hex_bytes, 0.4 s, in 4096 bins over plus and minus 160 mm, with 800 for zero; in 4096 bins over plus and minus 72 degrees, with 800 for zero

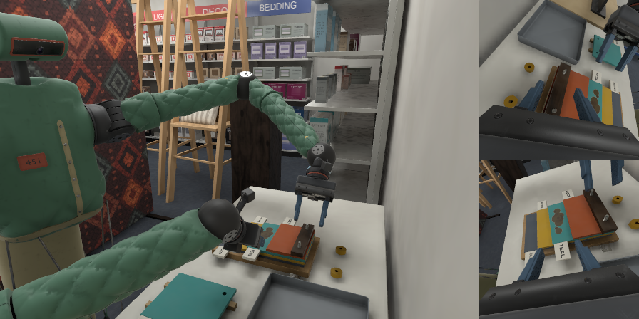R 16 434 698, 30 64 70, 92 0 -40, 60. L 189 422 778, -29 67 -68, -95 -12 29, 59. Camera 530, 0 30 95, 100 1 0

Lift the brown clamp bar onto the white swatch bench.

80280080280080080074D8098548167F585E8D975F
